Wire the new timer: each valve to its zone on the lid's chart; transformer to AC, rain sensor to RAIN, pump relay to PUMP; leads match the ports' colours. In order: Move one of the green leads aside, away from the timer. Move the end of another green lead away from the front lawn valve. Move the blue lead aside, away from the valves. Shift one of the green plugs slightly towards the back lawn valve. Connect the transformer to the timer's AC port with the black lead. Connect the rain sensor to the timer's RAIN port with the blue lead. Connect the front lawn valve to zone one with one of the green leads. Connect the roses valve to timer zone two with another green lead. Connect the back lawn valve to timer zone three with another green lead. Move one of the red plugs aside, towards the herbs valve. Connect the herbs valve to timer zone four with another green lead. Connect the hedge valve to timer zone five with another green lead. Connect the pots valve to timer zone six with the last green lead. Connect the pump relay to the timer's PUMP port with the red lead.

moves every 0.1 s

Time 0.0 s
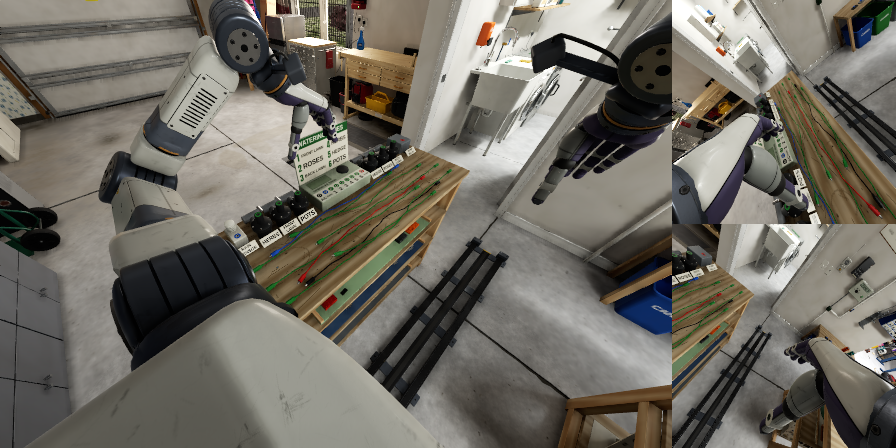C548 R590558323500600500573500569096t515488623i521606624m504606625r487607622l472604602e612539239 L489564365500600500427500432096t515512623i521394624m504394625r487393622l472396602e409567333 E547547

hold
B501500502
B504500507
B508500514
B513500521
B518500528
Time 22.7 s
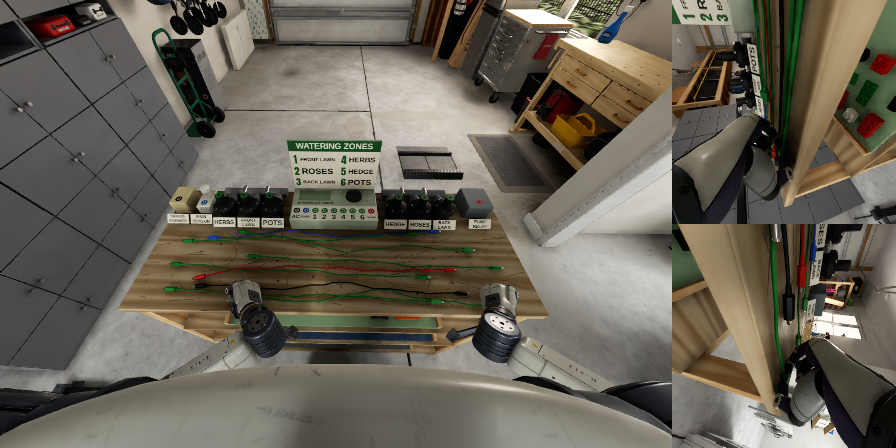C553 R620662296579562499502499600002t518535606i519559608m506546562r489543555l477543550e629595213 L429662299421561501499500400000t518461605i518437608m506455562r490458556l478458551e400625225 E500553

R500502500t501517490i503482488
Rt501515492i503485491 Li507530478r500499500
Rt501505497i502495497r500500499 Lt503482487i505524484m500501503r500500502l500501501
Rt501499500i500501500 Lt501497497i502509495m500502507r500501503l500501503
Rt501496501i499503500 Lt500510501i500498499m500500508r500502507l501503506
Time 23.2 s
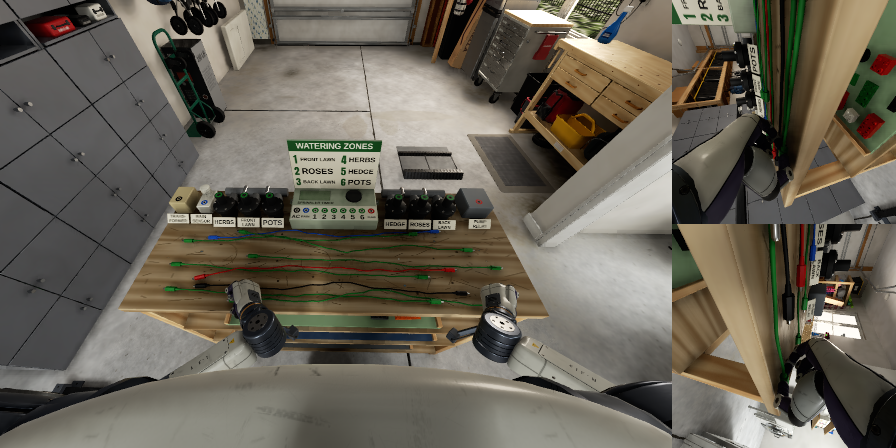C553 R620662296579562499502499600003t517534606i519559608m506546562r490543555l477542551e629595213 L429662299421561501499501400000t518462605i518438608m506456565r490458558l478459552e400624225 E500553

Rt500494501i499506501 Lt500512502i499495500m500500509r500501505l501502507
Rt500492502i499509501m500499505r500500503l501498503 Lt500512502i499494500m500500506
Rt500492502i498509501m500499506r500499504l501498506 L501500500i499494501m500500502r500500502
Rt500494500i498507500m500498508r500498507l501497505 Lt500504501m500500501r500500502
Rt501496500m500499507r500499503l501499504 Lr500500502
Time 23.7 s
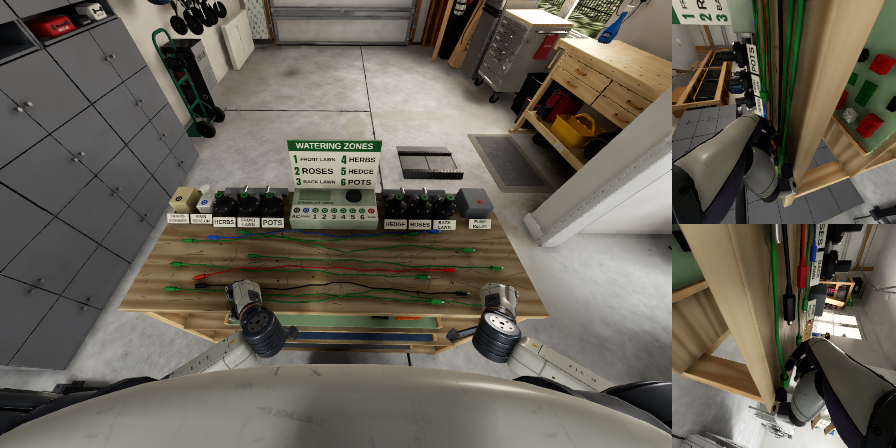C554 R620662296579562499502500600016t516526607i517569608m506544568r490542560l478540555e629595213 L429662299421562501498500400016t517475606i517432608m506456574r490459564l478461559e400624225 E500553

Rt501499500m500499506r500498506l501499504 Lr500500502
Rt501507498i501493498m500500502r500499503l501500502 Lt501500501
Rt502516495i503485494m500500498r500500501l500500499 Li500501500
Rt503523490i504479489m500500497r500500497l501500497 Lt501499501
R500499501i503484491r500500498l501500498 L500499500t500507500i499493499
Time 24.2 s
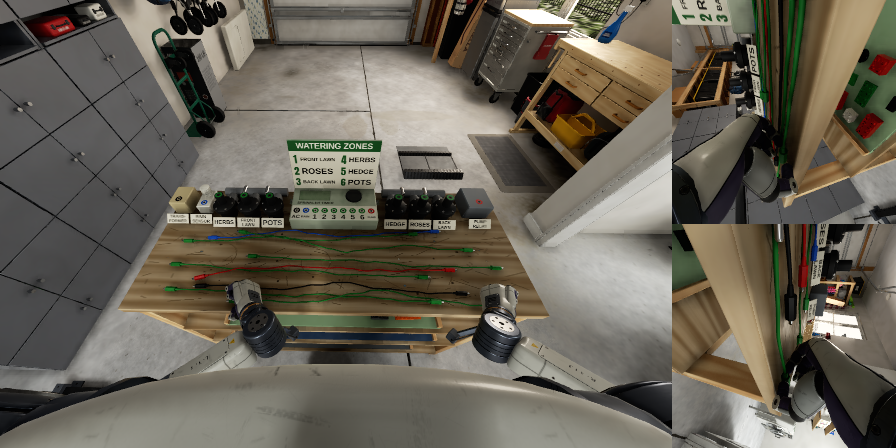C554 R620662296578562499502500600003t517534604i519561604m506543572r490541564l479539557e629595213 L429662299421562501498500400016t517475607i517431608m506456574r490459566l479461559e400625225 E500553

R499490502t501509501i500492501l501500500 L499493501t499519507i498479510
R497481504t499490513i497509513m500500502r500500502l500500502 L499484503t498523513i498477515
R493472512t497473516i495525516m500500504 L499476509t498514513i499488512
R489469520499500500500t496468513i496526512r500500502l500500502e503503516 L498471515499500500500t498504507e505504509
R483468529497500500500t498479505i498519505r500500502l500500502 L497469524497500500500t497498502e512508513
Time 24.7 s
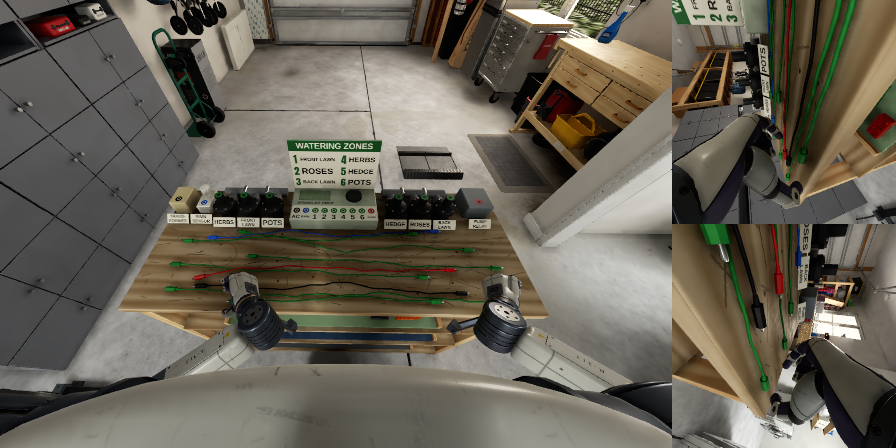C553 R617652300578562499502500600034t515513620i516582621m506543574r490540564l479539558e630594217 L429653302421562501498500400048t515496621i515410622m506456574r490459566l479461559e400625228 E500553

R479471536495500500500i499507501r500500502 L496470532496500500500t499498500e520512518
R476476541495500500500 L495474538495500500500e523513525
R475481543495500500500 L495479541495500500500
R474485543495500500500 L494483543495500500500
R473488544495500500500 L494486545495500500500
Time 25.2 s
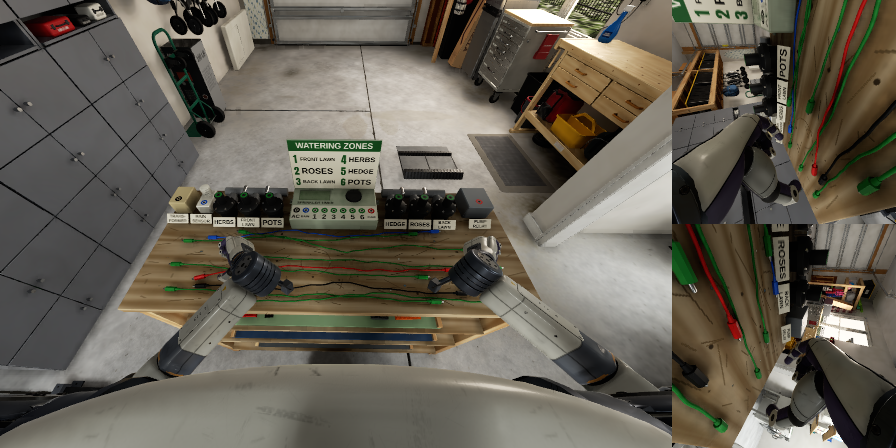C554 R605640320578562493502509600046t514505621i515588622m506543574r490540566l479539560e620610236 L426640321421562495499491400045t514494621i515411623m506456574r490459566l479461559e409630242 E500553

R473491545495500500500 L494491546495500500500
R473494546496499500500 L494495546495501500500
R473499545496499500500t499500501 L494500545496501500500
R474504543496500500500 L495504542496500500500
R477510538496500501500t501500500 L496511536497500500500
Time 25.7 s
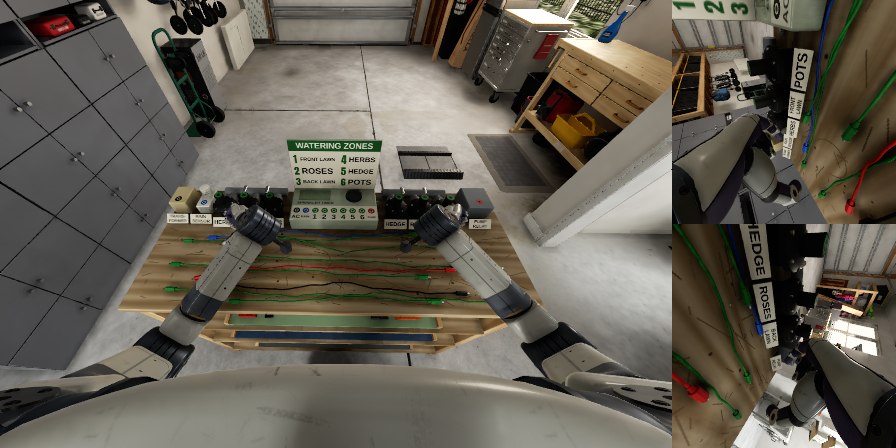C554 R592638343579561488502518598046t514505622i515588622m506543574r490540566l479539560e603619262 L423639343421561490499482402045t514494621i515411623m506456574r490459566l479461559e416628261 E500553

R481515532497500501500 L497516529497501500500
R487519521 L498519517
R493519511 L499517508
R497512504500499500500t499500500 L500512502
Rt499500500
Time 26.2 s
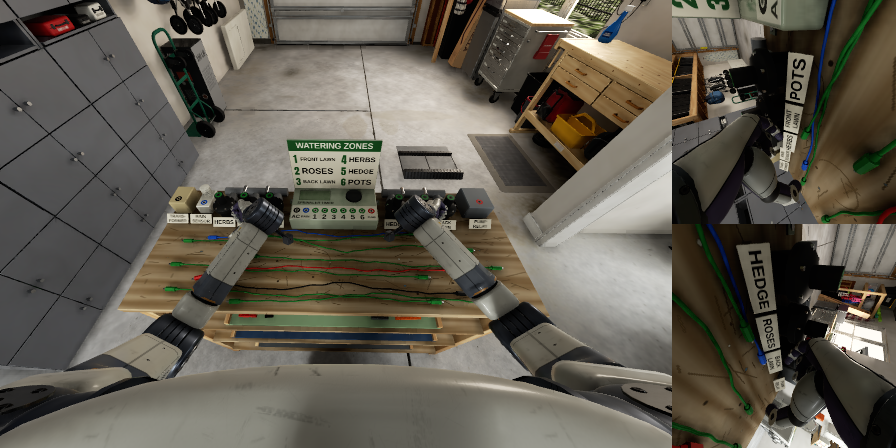C554 R586646353578561485502521598045t515505621i515588622m506543574r490540566l479539560e594621269 L422646352421560488498479402045t514494621i515411623m506456574r490459566l479461559e419627266 E500553

R500501500t500500501
Rt501500500
hold
hold
R500504500t499500500 L500504500
R500509500 L500509500
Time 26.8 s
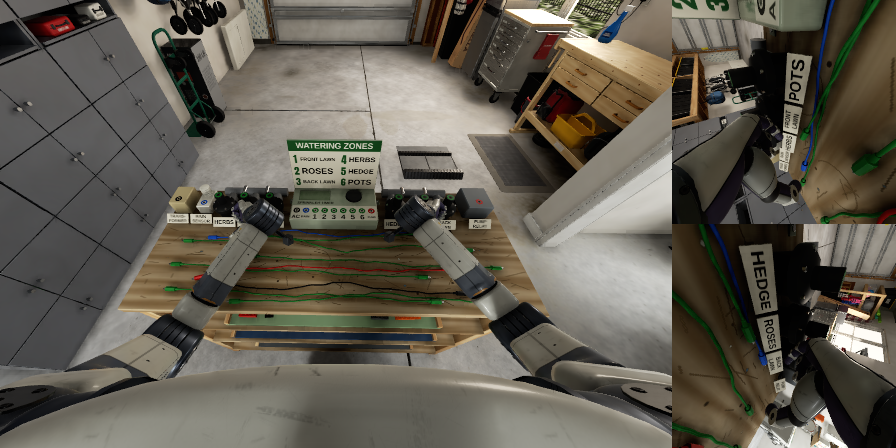C554 R585647353578561486501521598045t515506621i515588622m506543574r490540566l479539560e594621269 L422647352421560489498479402045t514494621i515411623m506456574r490459566l479461559e418627265 E500553

R500513500e501500498 L500513500
R500514500 L500514500500499500500
R500517500 L501514500
R500517501 L501514501
R500513501 L500512501
